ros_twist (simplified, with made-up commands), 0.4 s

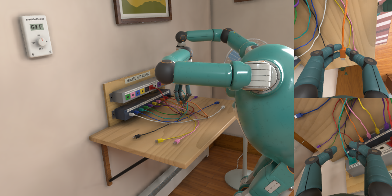R 516 -365 235, 10 -7 -99, 72 69 2, 29, tips 0 -23 146, 12 23 147, -12 22 146. L 402 22 173, 9 8 -99, -82 58 -3, 9, tips 0 13 145, 12 -11 146, -12 -13 146. Base. Camera 68 1220 553, 39 -88 -27, -92 -38 -9

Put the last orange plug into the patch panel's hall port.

right_twist: {linear: {x: 0.000, y: 0.000, z: 0.000}, angular: {x: 0.00, y: 0.00, z: 0.00}}
right_gripper: {position: 0.029}
right_thumb: {thumb_x: 0.000, thumb_y: 0.000, thumb_z: 0.000}
right_index: {index_x: 0.000, index_y: 0.000, index_z: 0.000}
right_middle: {middle_x: 0.000, middle_y: 0.000, middle_z: 0.000}
left_twist: {linear: {x: 0.000, y: 0.000, z: 0.000}, angular: {x: 0.00, y: 0.00, z: 0.00}}
left_gripper: {position: 0.000}
left_thumb: {thumb_x: 0.000, thumb_y: 0.000, thumb_z: 0.000}
left_index: {index_x: 0.000, index_y: 0.000, index_z: 0.000}
left_middle: {middle_x: 0.000, middle_y: 0.000, middle_z: 0.000}
cmd_vel: {linear: {x: 0.092, y: -0.033}, angular: {z: -0.317}}
